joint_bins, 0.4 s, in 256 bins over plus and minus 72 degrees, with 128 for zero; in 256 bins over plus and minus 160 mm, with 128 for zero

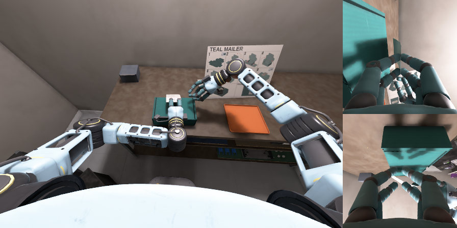R joints 60 36 -59 76 104 -74 -155, 546 -83 934, -4 71 -71, -100 -6 0, 7, tips 19 -12 131, 19 12 131, -19 12 131, -19 -12 131. L joints 49 19 -91 114 -27 -99 -91, 486 10 941, 96 8 -25, 25 0 97, 0, tips 18 7 130, 19 -4 129, -19 -4 130, -19 7 131. Torso joints 692. Base. Head 4 56. Camera 125 3 1379, 55 4 -83, 6 -100 0

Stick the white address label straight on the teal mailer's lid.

129 114 123 127 120 136 139 0 128 130 127 128 125 127 128 126 127 128 130 127 123 126 125 124 128 131 132 0 128 128 128 128 128 128 128 128 128 128 128 128 128 128 128 128 128 128
